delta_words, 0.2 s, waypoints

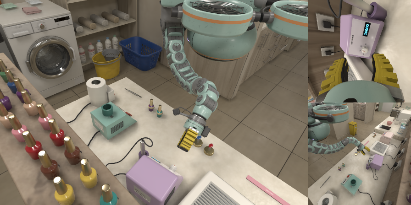R 134 606 462, -47 58 -67, 4 77 64, 53. Camera 732, 3 65 76, 100 -5 0

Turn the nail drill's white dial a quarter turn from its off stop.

done
